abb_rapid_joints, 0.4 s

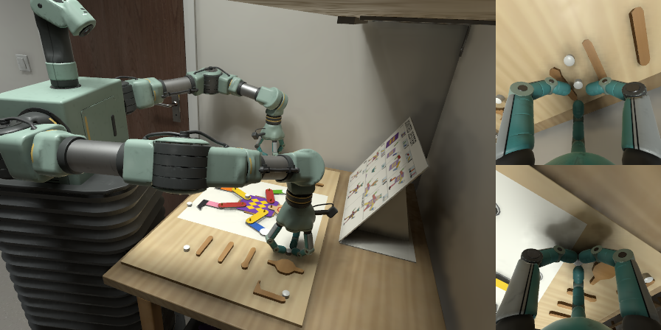R joints 97 15 -113 61 -100 89 -58, 623 -122 16, 0 0 -100, -28 -96 0, 13, tips 0 -11 133, 9 5 133, -20 11 132. L joints 97 52 -105 78 126 -97 39, 556 392 37, 0 0 -100, -96 27 0, 26, tips 0 21 132, 18 -11 132, -18 -11 132. Torso joints 318. Base. Camera 547 -733 547, -7 90 -44, 100 9 4
T_ROB_R: MoveAbsJ [96.5,15.1,-113.2,61.1,-99.6,88.6,-57.5], vmax, fine, tool0;
T_ROB_R: g_MoveTo 12.8;
T_ROB_R: Set_thumb [0.0,-10.6,132.8];
T_ROB_R: Set_index [8.6,4.8,132.9];
T_ROB_R: Set_middle [-19.6,11.5,132.4];
T_ROB_L: MoveAbsJ [97.1,51.6,-105.3,78.5,125.8,-97.1,39.5], vmax, fine, tool0;
T_ROB_L: g_MoveTo 26.1;
T_ROB_L: Set_thumb [0.0,20.7,132.3];
T_ROB_L: Set_index [18.3,-10.6,132.3];
T_ROB_L: Set_middle [-18.3,-10.6,132.3];
Set_torso [318.0];
Set_base [0.0,0.0,0.0];

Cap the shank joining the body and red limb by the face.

T_ROB_R: MoveAbsJ [96.3,15.1,-113.2,61.0,-99.7,88.4,-57.4], vmax, fine, tool0;
T_ROB_R: g_MoveTo 23.4;
T_ROB_R: Set_thumb [0.0,-18.0,132.8];
T_ROB_R: Set_index [15.9,9.4,133.0];
T_ROB_R: Set_middle [-19.1,11.1,132.4];
T_ROB_L: g_MoveTo 25.6;
T_ROB_L: Set_thumb [0.0,19.8,131.5];
T_ROB_L: Set_index [18.1,-10.7,132.3];
T_ROB_L: Set_middle [-18.3,-10.5,132.3];
